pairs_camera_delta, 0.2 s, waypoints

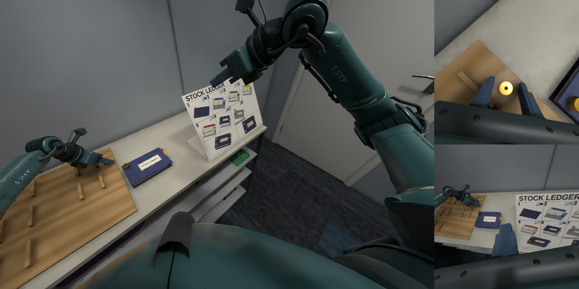R -3 -165 379, -66 15 73, 53 -60 60, 0. L -490 71 638, 15 30 94, 95 21 -22, 44. Base. Camera 522, 0 -71 -70

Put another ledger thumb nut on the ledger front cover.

R: position x=+1 y=+0 z=+0 | L: position x=+0 y=-1 z=-1 rotation rx=+0.1 ry=-0.4 rz=-0.4 grip=-30 | base forward=+0 left=+0 turn_left=+0.0
